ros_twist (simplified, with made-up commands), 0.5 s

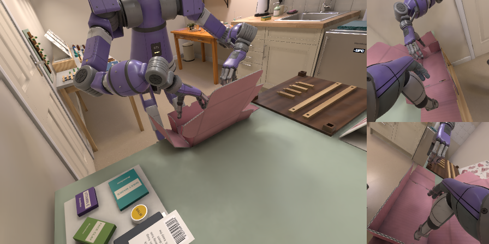R 442 -27 885, -1 0 -100, 2 100 0, 94, tips 15 -7 124, 21 101 126, 4 101 125, -13 102 122. L 366 212 907, 4 -8 -100, -36 93 -9, 60, tips 15 -10 125, 21 -83 125, 4 -85 125, -12 -85 121. Base. Camera 1016 -284 1261, -78 29 -56, 43 89 -14

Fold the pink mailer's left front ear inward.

right_twist: {linear: {x: -0.001, y: 0.015, z: -0.144}, angular: {x: 0.00, y: 0.00, z: -0.01}}
right_gripper: {position: 0.094}
right_thumb: {thumb_x: 0.000, thumb_y: 0.000, thumb_z: 0.000}
right_index: {index_x: 0.000, index_y: 0.000, index_z: 0.000}
right_middle: {middle_x: 0.000, middle_y: 0.000, middle_z: 0.000}
right_ring: {ring_x: 0.000, ring_y: 0.000, ring_z: 0.000}
left_twist: {linear: {x: -0.004, y: 0.005, z: 0.000}, angular: {x: -0.01, y: 0.00, z: 0.01}}
left_gripper: {position: 0.058}
left_thumb: {thumb_x: 0.000, thumb_y: 0.000, thumb_z: 0.000}
left_index: {index_x: 0.000, index_y: -0.003, index_z: 0.000}
left_middle: {middle_x: 0.000, middle_y: 0.000, middle_z: 0.000}
left_ring: {ring_x: 0.000, ring_y: 0.000, ring_z: 0.000}
cmd_vel: {linear: {x: 0.000, y: 0.000}, angular: {z: 0.000}}
